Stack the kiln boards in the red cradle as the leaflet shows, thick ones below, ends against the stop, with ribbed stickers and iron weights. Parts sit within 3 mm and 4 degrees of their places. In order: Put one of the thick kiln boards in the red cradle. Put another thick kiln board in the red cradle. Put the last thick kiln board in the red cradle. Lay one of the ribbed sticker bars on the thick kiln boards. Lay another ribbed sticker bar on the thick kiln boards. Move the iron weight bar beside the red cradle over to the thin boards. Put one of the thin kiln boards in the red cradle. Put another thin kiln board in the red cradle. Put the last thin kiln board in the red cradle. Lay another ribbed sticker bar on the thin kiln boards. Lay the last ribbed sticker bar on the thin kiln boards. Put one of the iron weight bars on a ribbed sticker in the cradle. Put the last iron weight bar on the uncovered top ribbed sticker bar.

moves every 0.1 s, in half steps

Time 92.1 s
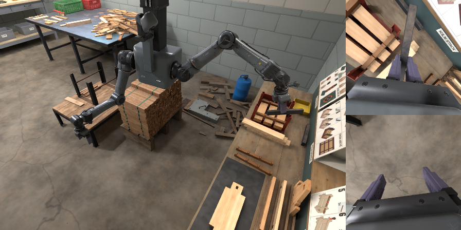C541 R332788494500600500589500455094e390735564 L662677461535593487498487401018e579596520

L441510471510534501500
L444514471509534499500
L444520471507534500500
L443526472508532502500e505502504
L443542472508532502500e525518510
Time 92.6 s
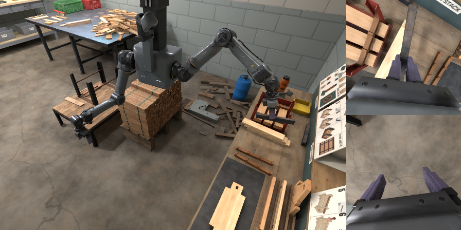C541 R332788494500600500589500455094e390735564 L645683453529595485466495406018e576593520

L447558472507532500500e539530509
L456576478507526500500e536534497
L469582484504518500500e527532483
L483570492503510501500e520526483
L492546495500504500500e514518489
